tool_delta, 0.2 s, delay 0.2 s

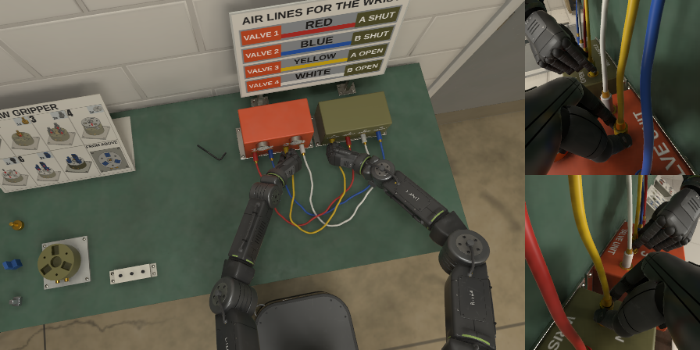R 223 1206 386, -15 55 82, -98 0 -18, 3, tips 16 29 104, 13 49 105, 6 38 52, -8 36 47, -18 35 43. L 77 1203 361, -15 55 82, -98 0 -18, 3, tips 17 -28 104, 13 -49 106, 6 -38 52, -9 -36 47, -18 -35 43. Base. Camera 1263, 0 97 23, 100 0 0

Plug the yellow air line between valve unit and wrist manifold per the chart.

R503499498500500500497t501528487i505473485r500500500l501499501 L503500498500500500497t501472486i506529484r500501500l500500500
